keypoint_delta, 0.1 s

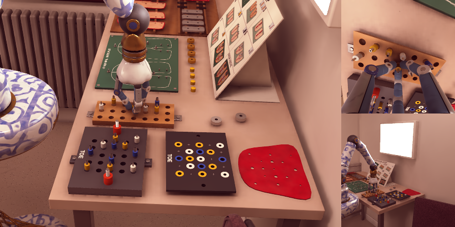R -69 668 962, 0 100 1, 98 1 -22, 10, tips 0 -13 147, 11 7 147, -11 6 147. Base. Camera 702, 3 58 81, 100 -4 0

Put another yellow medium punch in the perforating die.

R500499500509501498491500502t500501499i497499499m502499499 B500500500
